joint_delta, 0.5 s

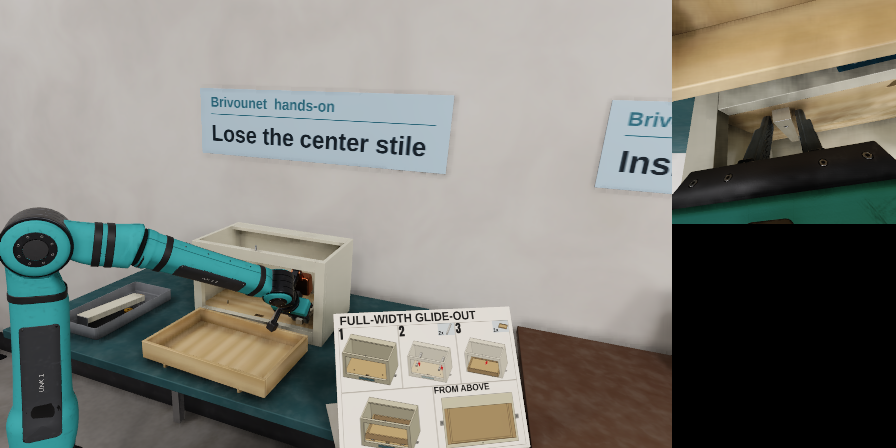R joints 50 -2 117 45 38 -69, 559 -449 58, 67 -13 -73, 19 98 0, 32. Base. Camera -608 -729 687, 96 15 -26, 16 -99 4

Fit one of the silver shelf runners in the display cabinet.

R521473513496523494501 B500500500
